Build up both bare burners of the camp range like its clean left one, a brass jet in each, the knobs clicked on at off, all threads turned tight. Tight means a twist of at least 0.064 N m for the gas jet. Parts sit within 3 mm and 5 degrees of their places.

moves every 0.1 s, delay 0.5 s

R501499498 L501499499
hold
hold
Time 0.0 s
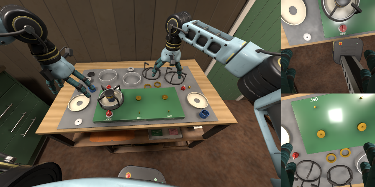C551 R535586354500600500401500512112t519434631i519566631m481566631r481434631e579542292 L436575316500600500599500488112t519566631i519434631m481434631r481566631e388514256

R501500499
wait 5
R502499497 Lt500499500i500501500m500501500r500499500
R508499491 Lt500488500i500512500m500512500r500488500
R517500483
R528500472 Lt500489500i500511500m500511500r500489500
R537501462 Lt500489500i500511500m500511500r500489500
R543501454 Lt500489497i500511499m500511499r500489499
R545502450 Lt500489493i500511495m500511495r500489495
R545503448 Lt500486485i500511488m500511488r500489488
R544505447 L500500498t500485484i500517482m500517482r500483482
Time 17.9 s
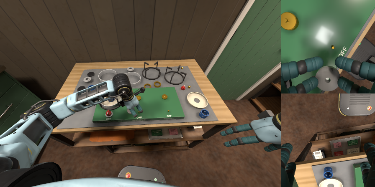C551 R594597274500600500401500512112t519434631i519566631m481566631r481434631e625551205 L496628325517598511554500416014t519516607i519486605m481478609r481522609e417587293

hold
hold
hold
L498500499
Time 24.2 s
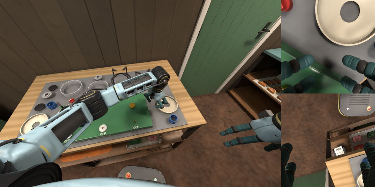C551 R592598273499600499401499512112t519434631i519566631m481566631r481434631e621551203 L521632337499600500571501430038t519527611i519473611m481473611r481527611e451581299

B516483488
hold
hold
hold
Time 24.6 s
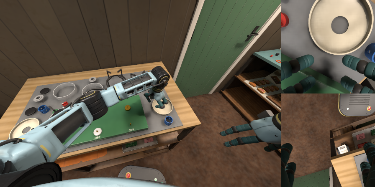C551 R594597274500600499401500512112t519434631i519566631m481566631r481434631e623551204 L523632337499600500571500430038t519527611i519473611m481473611r481527611e453580298

hold
hold
hold
hold
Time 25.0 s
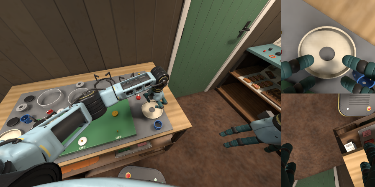C551 R593596273500600500401500512112t519434631i519566631m481566631r481434631e625551204 L522631337500600501571500430038t519527611i519473611m481473611r481527611e454581301

hold
hold
hold
hold
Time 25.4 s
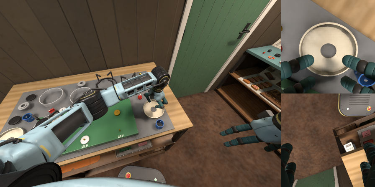C551 R594597274499600499401500512112t519434631i519566631m481566631r481434631e624551204 L523632337499600500571500430038t519527611i519473611m481473611r481527611e455580300

hold
Lt500503503i500497503m500497503r500503503
Lt500518511i500481511m500481511r500519511
Lt500538513i500456512m500456512r500544512
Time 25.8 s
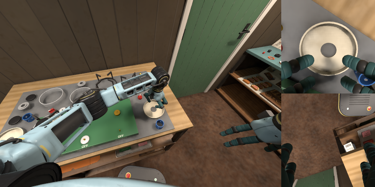C551 R594597274500600499401500512112t519434631i519566631m481566631r481434631e625551205 L523632338500600500571500430038t519527611i519473611m481473611r481527611e456581301

Lt500553504i500445504m500445504r500555504
Lt500548493i500452494m500452494r500548494
hold
Lt500513491i500484490m500484490r500515490
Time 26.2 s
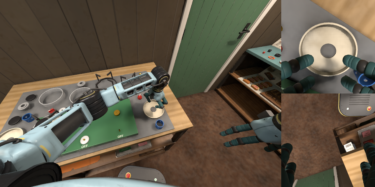C551 R594597274500600499401500512112t519434631i519566631m481566631r481434631e625551205 L523632338500600500571500430047t519532616i519469615m481469615r481531615e456581301

hold
hold
Le500496502
Lt500502498e497487506
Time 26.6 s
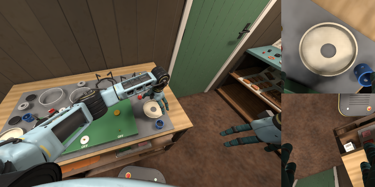C551 R594597274500600499401500512112t519434631i519566631m481566631r481434631e625551205 L523632338500600500571500430112t519590617i519413618m481413618r481587619e456581301

Le495479510
Le495475511
Le497477509
hold
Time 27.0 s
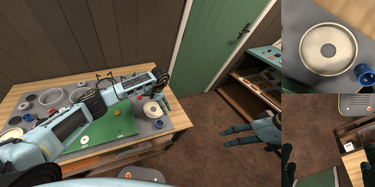C551 R594597274500600499401500512112t519434631i519566631m481566631r481434631e625551205 L523632337500600500571500430112t519592615i519405613m481406613r481592615e456580301

hold
hold
hold
L498501499t500487509i500514509m500513509r500487509
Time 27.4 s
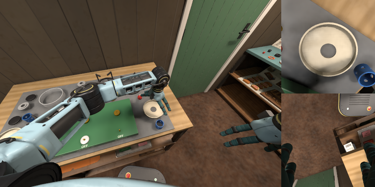C551 R594597274500600499401500512112t519434631i519566631m481566631r481434631e625551205 L523632337499600501571501429112t519592614i519405613m481406613r481592615e454573304

L498502499
L498503498t500487508i500513508m500513508r500487508
L499503498t500491505i500512507m500512507r500491505
L499503498t500489507i500512508m500511507r500492505
L499503499t500488507i500512508m500513508r500487507
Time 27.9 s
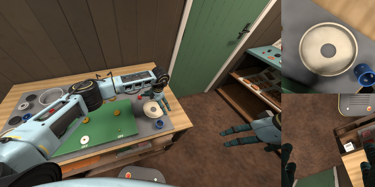C551 R594597274500600499401500512112t519434631i519566631m481566631r481434631e625551205 L523632338500600500571500430112t519592615i519406613m481406613r481592615e454571305

L498503499t500488505i500511506m500512507r500488506
L498503499t500487502i500512504m500512504r500488504
L498503498t500488501i500512502m500511502r500490502
L499503498t500488500i500513501m500513501r500486501
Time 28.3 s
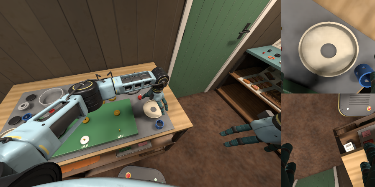C551 R594597274500600499401500512112t519434631i519566631m481566631r481434631e625551205 L523633337500600500571500430112t519575626i519424625m481423624r481576625e454572305

L499503498t500488500i500512500m500512500r500487500
L499503499t500495500i500511500m500512500r500489500
L499503499t500495500i500504500m500505500r500496500
L499503499i500504500m500505500r500495500
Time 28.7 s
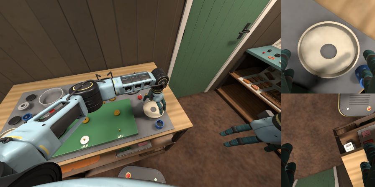C551 R594597274500600499401500512112t519434631i519566631m481566631r481434631e625551205 L522634337500600500571500430109t519560631i519436631m481435631r481564631e453573305

L499503499t500499500i500501500m500502500r500498500
L499503499t500495500i500508500m500509500r500491500
L498503499t500498500i500502500m500502500r500498500
L498503500t500493500i500509500m500509500r500491500
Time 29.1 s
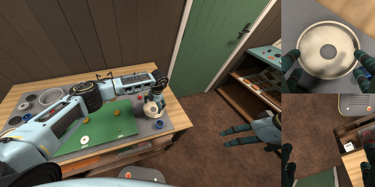C551 R594597274500600499401500512112t519434631i519566631m481566631r481434631e625551205 L522636337500600500571500430083t519549631i519449631m481449631r481550631e453573304

L498503500t500502500i500499500m500499500r500502500
L499503499t500502500i500499500m500498500
L499503499
L499504499
